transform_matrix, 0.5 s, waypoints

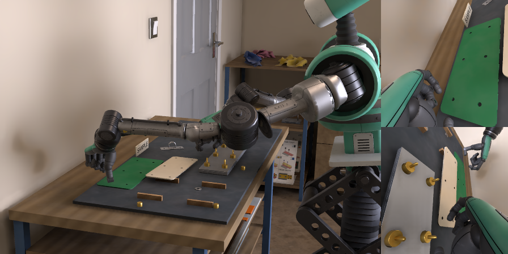R 465 7 43, 37 -21 -90, 51 86 1, 32, tips 15 14 110, 16 77 107, 7 44 70, -10 41 62, -21 40 55. L 671 328 34, 5 -7 -100, -63 78 -9, 29, tips 16 -16 107, 16 -78 108, 7 -43 74, -10 -41 66, -21 -40 59. Base. Camera -3 1742 600, 28 -92 -26, -96 -29 1
right matrix: -0.772 0.514 0.374 0.465 0.467 0.858 -0.215 0.007 -0.431 0.009 -0.902 0.043; gripper: 0.032; thumb: 0.015 0.014 0.110; index: 0.016 0.077 0.107; middle: 0.007 0.044 0.070; ring: -0.010 0.041 0.062; little: -0.021 0.040 0.055
left matrix: -0.778 -0.625 0.054 0.671 -0.628 0.775 -0.069 0.328 0.001 -0.088 -0.996 0.034; gripper: 0.029; thumb: 0.016 -0.016 0.107; index: 0.016 -0.078 0.108; middle: 0.007 -0.043 0.074; ring: -0.010 -0.041 0.066; little: -0.021 -0.040 0.059
base: 0.000 0.000 0.000

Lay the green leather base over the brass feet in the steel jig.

right matrix: -0.780 0.594 0.198 0.575 0.590 0.803 -0.083 0.047 -0.209 0.052 -0.977 0.048; gripper: 0.030; thumb: 0.016 0.016 0.107; index: 0.016 0.078 0.107; middle: 0.007 0.044 0.074; ring: -0.010 0.041 0.066; little: -0.021 0.040 0.058
left matrix: -0.778 -0.626 0.053 0.671 -0.628 0.775 -0.070 0.328 0.002 -0.087 -0.996 0.033; thumb: 0.015 -0.016 0.107; index: 0.016 -0.077 0.107
